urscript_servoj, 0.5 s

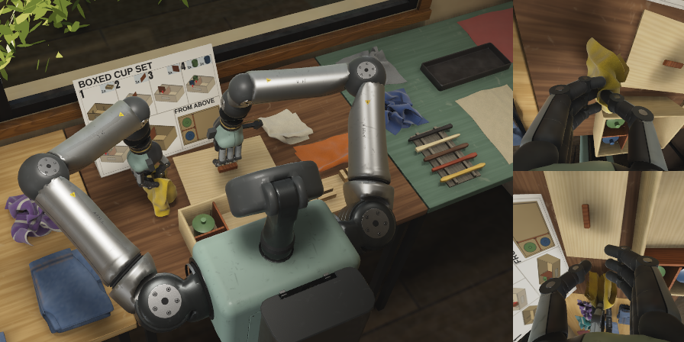R joints 120 28 -109 108 -71 14 -9, 538 -91 175, 18 9 -98, -98 1 -18, 20, tips 0 -20 145, 23 18 147, 0 18 147, -23 18 146. L joints 115 28 -112 98 -68 22 -106, 552 103 141, 1 -15 -99, 6 -99 15, 0, tips 0 12 143, 23 1 140, 0 -6 147, -23 0 141. Torso joints 613. Base. Camera -522 378 1554, 55 -30 -78, -42 -91 5
servoj([2.0878, 0.4894, -1.8973, 1.8879, -1.2337, 0.2456, -0.1621]) # right
rq_move(214) # right
set_thumb([0.000, -0.020, 0.145]) # right
set_index([0.023, 0.018, 0.147]) # right
set_middle([0.000, 0.018, 0.147]) # right
set_ring([-0.023, 0.018, 0.146]) # right
servoj([2.0060, 0.4910, -1.9554, 1.7101, -1.1900, 0.3906, -1.8418]) # left
rq_move(255) # left
set_thumb([0.000, 0.012, 0.143]) # left
set_index([0.023, 0.001, 0.140]) # left
set_middle([0.000, -0.006, 0.147]) # left
set_ring([-0.023, 0.000, 0.141]) # left
set_torso([0.613])
set_base([0.000, 0.000, 0.0000])

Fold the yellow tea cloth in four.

set_middle([0.000, 0.019, 0.146]) # right
servoj([1.9755, 0.6503, -1.9991, 1.7663, -1.0814, 0.3724, -1.9367]) # left
set_thumb([0.000, 0.007, 0.141]) # left
set_index([0.023, 0.000, 0.141]) # left
set_middle([0.000, 0.001, 0.144]) # left
set_base([0.000, 0.000, -0.0001])
